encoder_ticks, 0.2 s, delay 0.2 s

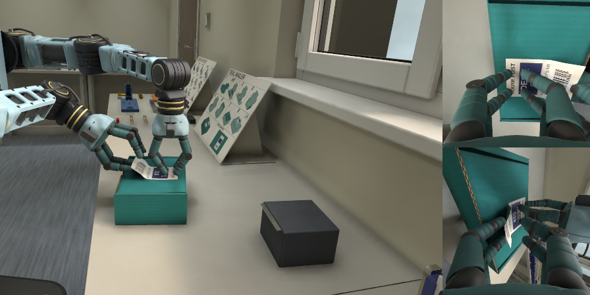R joints 78 29 -94 121 20 -85 90, 512 -16 113, 81 10 -57, 57 7 82, 24, tips 18 -24 131, 19 16 131, -19 18 131, -19 -25 131. L joints 93 -7 -100 33 100 -86 52, 592 0 88, 1 0 -100, -98 -21 -1, 12, tips 19 14 131, 19 -14 131, -19 -14 131, -19 15 131. Torso joints 549. Base. Camera 760 -758 397, -6 95 -31, 100 8 6
2934,2375,977,3424,2279,1082,3077,24,18,-24,131,19,16,131,-19,18,131,-19,-25,131,3101,1968,906,2429,3188,1072,2638,12,19,14,131,19,-14,131,-19,-14,131,-19,15,131,549,0,0,2048

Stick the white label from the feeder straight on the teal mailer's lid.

2934,2378,978,3437,2281,1073,3078,22,18,-23,131,19,16,131,-19,17,130,-19,-23,131,3095,1964,905,2419,3188,1073,2632,18,19,14,131,19,-19,133,-19,-23,133,-19,15,131,549,0,0,2048
